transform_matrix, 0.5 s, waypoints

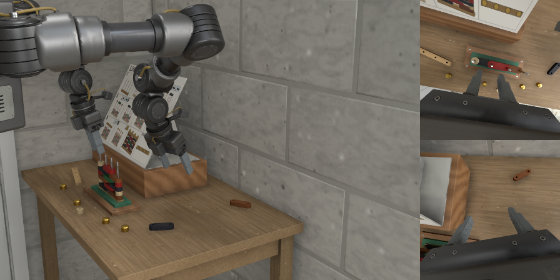R 552 -269 125, 46 -6 -89, -12 -99 1, 79. L 481 -33 161, 23 -10 -97, -41 -91 0, 34. Camera -582 -1118 589, 81 53 -26, 54 -84 -1
right matrix: 0.882 -0.119 0.456 0.552 -0.103 -0.993 -0.059 -0.269 0.460 0.005 -0.888 0.125; gripper: 0.079
left matrix: 0.880 -0.414 0.231 0.481 -0.401 -0.910 -0.105 -0.033 0.253 0.000 -0.967 0.161; gripper: 0.034

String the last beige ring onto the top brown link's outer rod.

right matrix: 0.877 0.099 0.470 0.652 0.089 -0.995 0.044 -0.408 0.472 0.003 -0.881 0.066
left matrix: 0.802 -0.419 0.426 0.371 -0.371 -0.908 -0.194 -0.057 0.468 -0.002 -0.884 0.058
